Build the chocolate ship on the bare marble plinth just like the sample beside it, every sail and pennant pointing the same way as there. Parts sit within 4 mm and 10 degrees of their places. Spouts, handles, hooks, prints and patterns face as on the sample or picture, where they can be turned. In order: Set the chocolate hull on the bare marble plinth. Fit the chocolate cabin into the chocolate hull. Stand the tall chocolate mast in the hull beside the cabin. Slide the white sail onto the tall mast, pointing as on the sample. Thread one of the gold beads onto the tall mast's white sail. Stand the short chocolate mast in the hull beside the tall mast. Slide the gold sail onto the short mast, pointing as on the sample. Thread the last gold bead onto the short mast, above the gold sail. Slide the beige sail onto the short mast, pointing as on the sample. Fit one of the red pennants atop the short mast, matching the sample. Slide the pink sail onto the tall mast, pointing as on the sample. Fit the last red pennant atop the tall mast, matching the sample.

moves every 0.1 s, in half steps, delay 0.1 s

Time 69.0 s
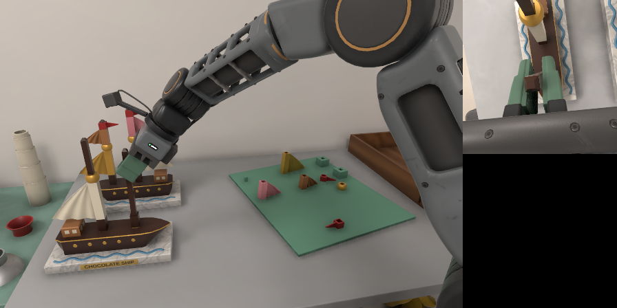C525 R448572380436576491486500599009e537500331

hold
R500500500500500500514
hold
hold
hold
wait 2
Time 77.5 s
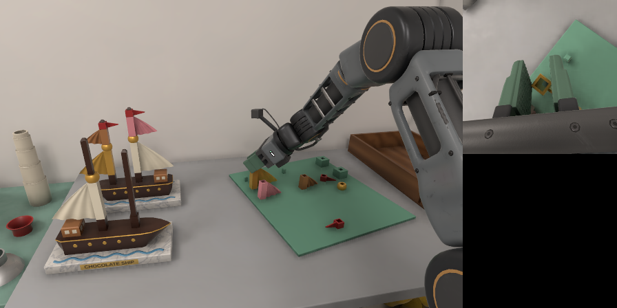C525 R512596436432568527537499593023e558510356

hold
hold
hold
hold
hold
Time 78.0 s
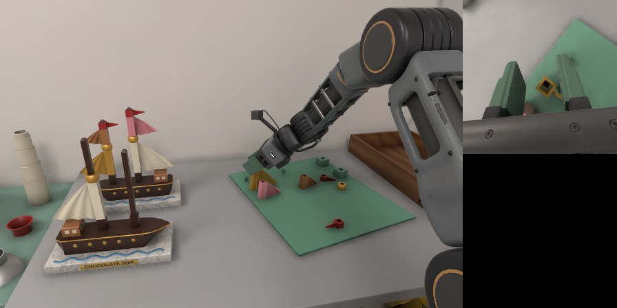C525 R512597436432568527537499593037e558511356

hold
hold
hold
R504492498
R506484498
R510474496500496498500
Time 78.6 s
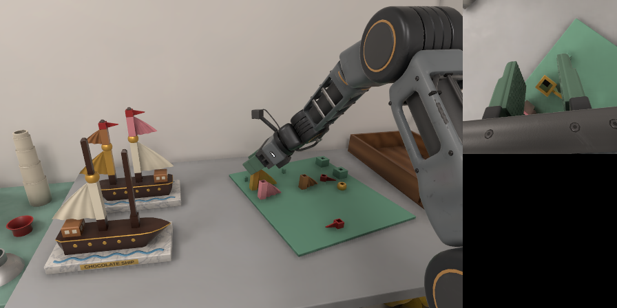C525 R513595436432568527537499593037e558510356

R512466494500490498494
R512466494500480498500
R508472494498468496500
R502484496496456496500
R498494500496450500500
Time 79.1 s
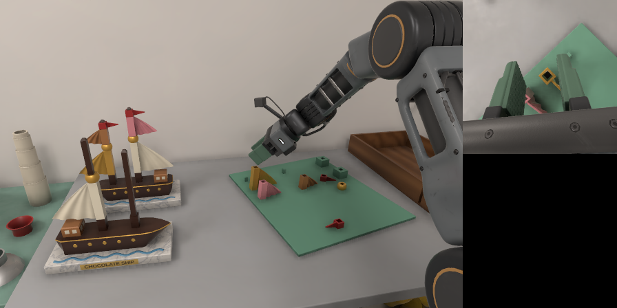C525 R515587435430570513518499598032e560509355

R498498502498446504500
R496498500498446508500
R496500500498452512500
R498502500498460512500
R500500498500472510500
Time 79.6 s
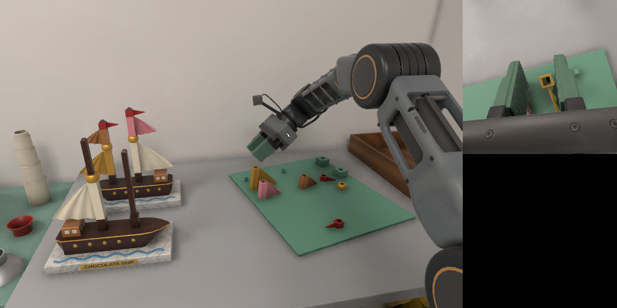C525 R515587435428566477471501596031e560522366

R500500498500484508500
R500500500500492504500
R500500500500498502500
hold
R500500500
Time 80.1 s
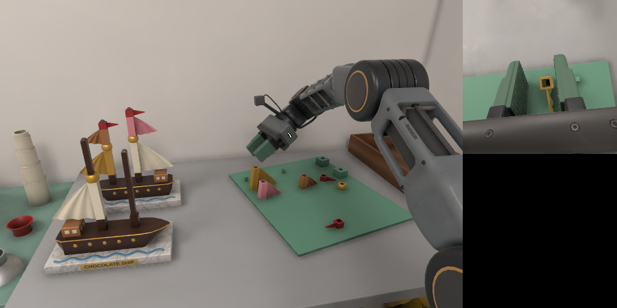C525 R515587435428562469460499592031e560529370

R500502502
R498508502
R496516500498500500500
R496530500
R498540502
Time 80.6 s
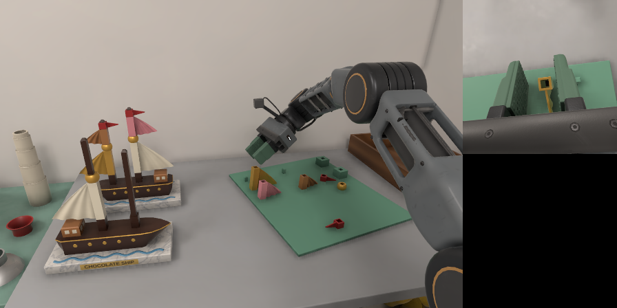C525 R514590435428562469460500592031e559530371

R500540502
R500532500
R500520500
R500510500500500500483
R500504500
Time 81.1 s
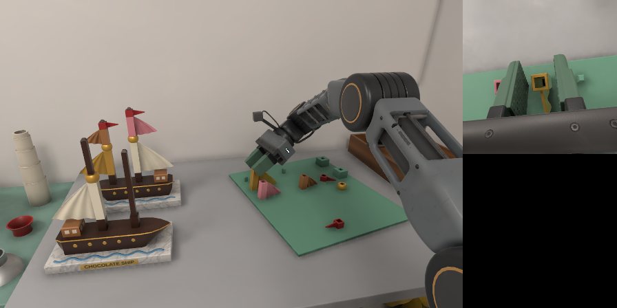C525 R514598435428562469460500592031e559534373

hold
hold
R500500500
hold
hold
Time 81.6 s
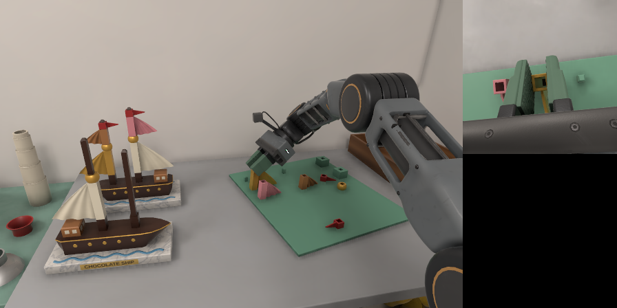C525 R514599435428562469460500592017e559534373

hold
R500500500500500500497
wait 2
R500494500
R500486500
R498470498
R494454496500502498500
R485438485500504498500
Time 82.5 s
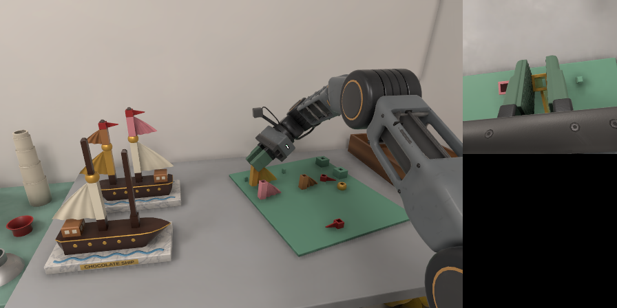C525 R514595435428562469460500592016e559533372

R471426475500506498500
R454422460500506498500
R442424450500508498500
R432428441500508496500
R428432437500508496500
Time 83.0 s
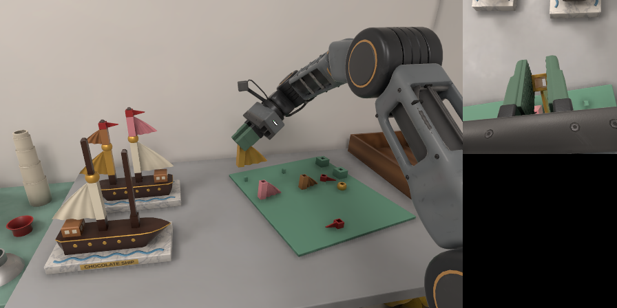C525 R502574425428564474467501594016e556517361

R427434435500508498500
R427434435500508498500
R426434437500510498500
R426434437500510498500
R429434435502508498500
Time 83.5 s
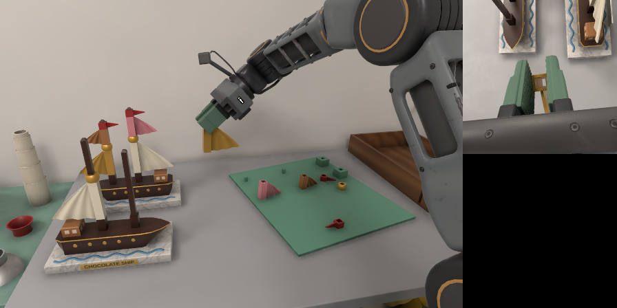C525 R481556408428566480475501597016e550502344

R429434435502508498500
R427440435500508498500
R426450437500508498500
R432470443500508498500
R442488452500506500500
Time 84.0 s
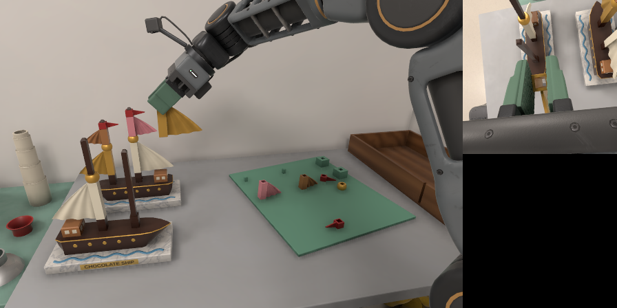C525 R461541391428568487483500598016e547496330

R459500466500504500500
R477508479
R490506492500502500500
R496502498
hold
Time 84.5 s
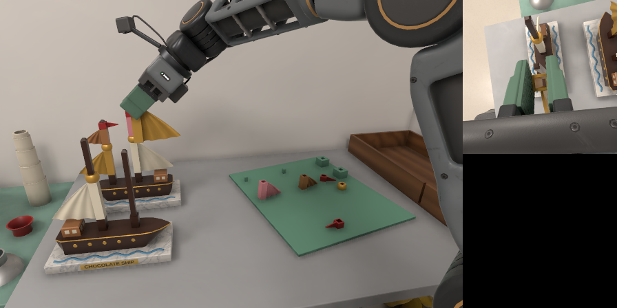C525 R453541384428569489486501599016e545495327

hold
R494502496
R486502489
R477502483
R475504481502500502500
R479508485
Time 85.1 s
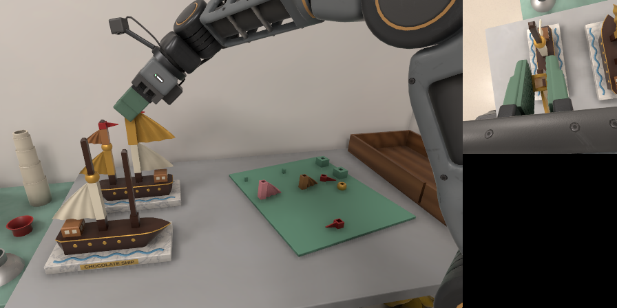C525 R450541382428569489486500599016e544496326

R488510492
R494514496
R498522498
R500536500
R502548502
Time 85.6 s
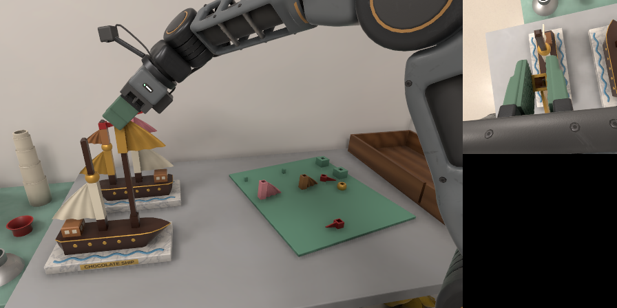C525 R446545380427568490486499599016e542496326

R502560500
R500568500
R500572500
R500572500
R502570500
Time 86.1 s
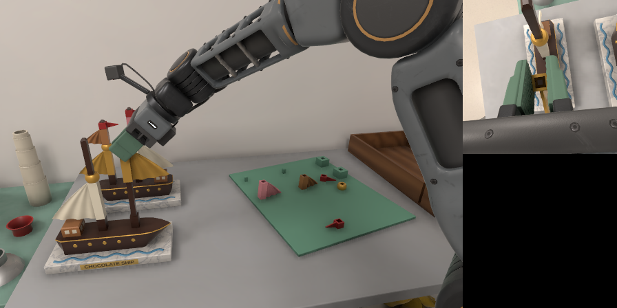C525 R446562380427568490486500599016e540498329

R502568500
R502556502
R502542502
R500524500
R500512500500500498514
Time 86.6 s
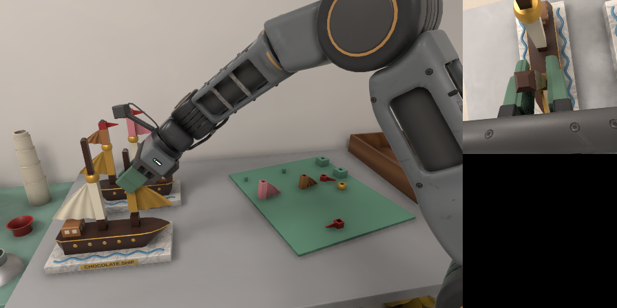C525 R447578380427568490486500599016e536502333

hold
hold
hold
hold
hold
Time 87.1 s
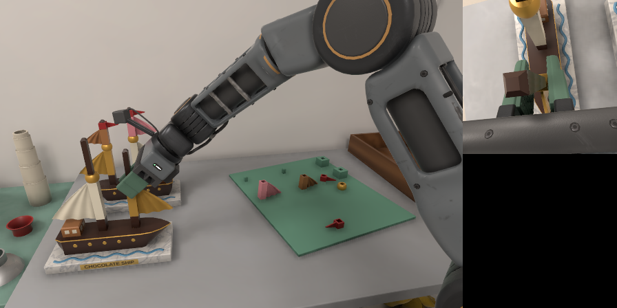C525 R447580380428568490486500599018e535502333

hold
hold
R506494500
R514488503
R528476505
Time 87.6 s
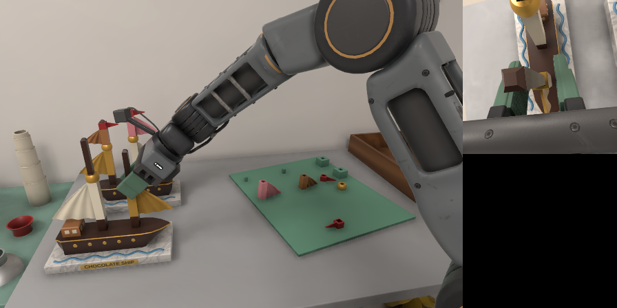C525 R448579380428569490486500599030e535502333

R542466508500502500508
R561462515500504500500
R577466523500508498500
R593478534500512496500
R600492542500514496500
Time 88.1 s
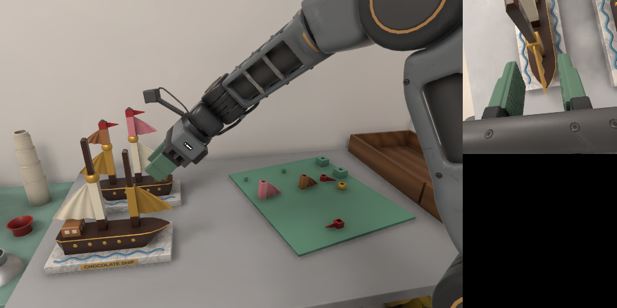C525 R463570384428569493490499600038e545496329

R606508548500516496500
R608518552500516496500
R608522554500518498500
R606524554500518498500
R606524554500518498500
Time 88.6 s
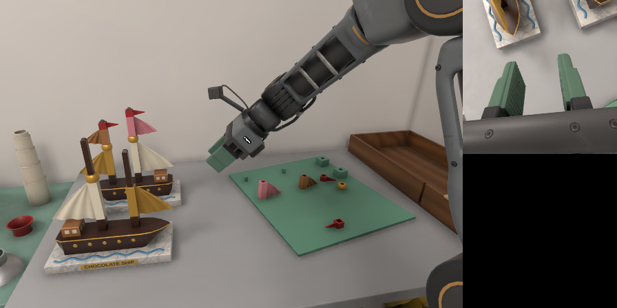C525 R493573397429571505506499600038e556493328

R608524554500518498500
R610526554500518498500
R608526554500518498500
R606524556500518500500
R608524556500518500500
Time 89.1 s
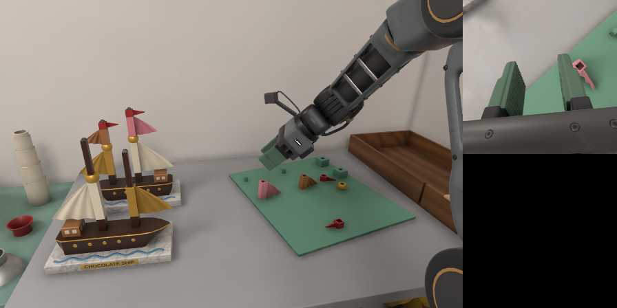C525 R522579411432571516522499598038e563494333

R608522556500518500500
R608522554502518500500
R608524554502518500500
R608526554500518502500
R604530552500518502500
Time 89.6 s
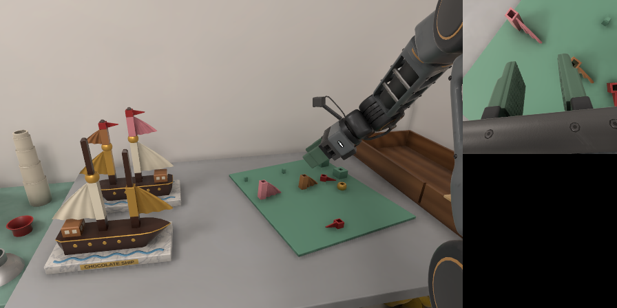C525 R552586425434570528538499592038e573499343

R598536550502518502500
R580542541502514502500
R561544530502512502500
R535538519502508502500
R516530511500506500500
